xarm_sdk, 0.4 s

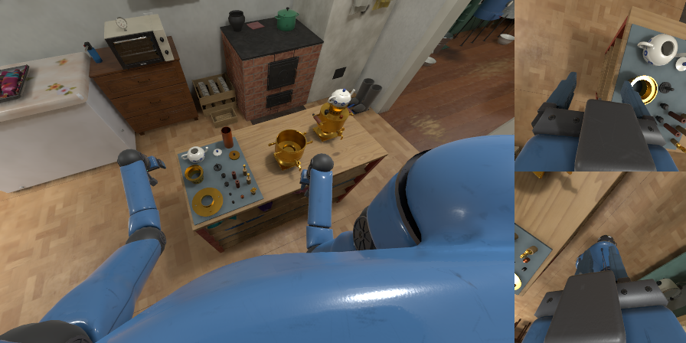R 385 -362 170, 7 -4 -100, -52 -85 -1, 32. L 693 297 196, 42 5 -91, 12 -99 0, 84. Base. Head -19 59. Camera 94 -19 941, 49 -17 -85, -32 -95 0
right.set_servo_cartesian([385.3, -361.9, 170.0, -179.5, -4.7, -31.5])
right.set_gripper_position(287)
left.set_servo_cartesian([692.7, 297.0, 195.7, 179.9, -25.0, 7.2])
left.set_gripper_position(760)
base.move(0.0, 0.0, 0.0)
head.move(-18.6, 58.6)

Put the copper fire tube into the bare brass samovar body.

right.set_servo_cartesian([385.7, -363.1, 169.5, -179.4, -4.6, -31.5])
left.set_servo_cartesian([693.0, 295.7, 195.9, 180.1, -24.9, 7.2])
base.move(53.5, -62.2, -7.9)
